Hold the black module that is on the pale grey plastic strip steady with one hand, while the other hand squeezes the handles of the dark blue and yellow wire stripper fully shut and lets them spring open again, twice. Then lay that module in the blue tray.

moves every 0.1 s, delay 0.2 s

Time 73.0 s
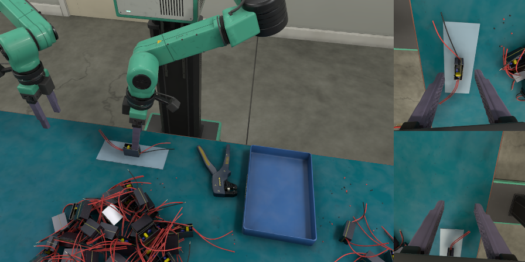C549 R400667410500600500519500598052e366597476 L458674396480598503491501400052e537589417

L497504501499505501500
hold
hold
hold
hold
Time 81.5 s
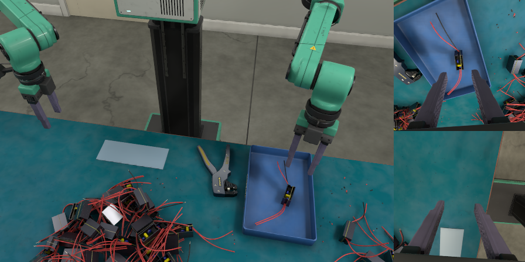C549 R400667410500600500519500598052e366596475 L563662363490598481590500456042e578590448

hold
hold
hold
hold
hold
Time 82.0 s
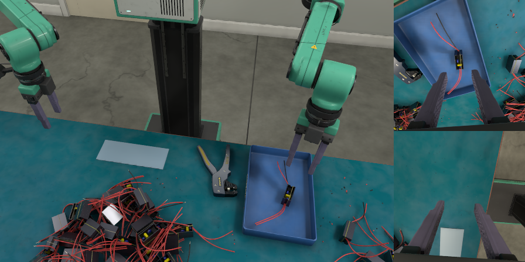C549 R400667409500600500519500598052e366596476 L563662363490598482590501456042e578590447

hold
hold
hold
hold
hold
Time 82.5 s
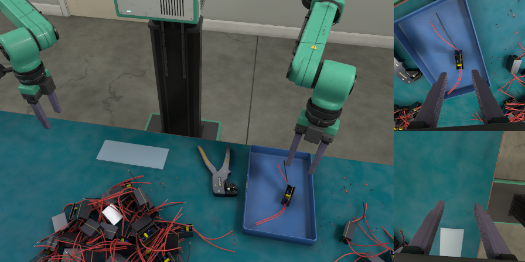C549 R400667409500600500519500598052e366596476 L563662363490598482590501456042e578590447

done
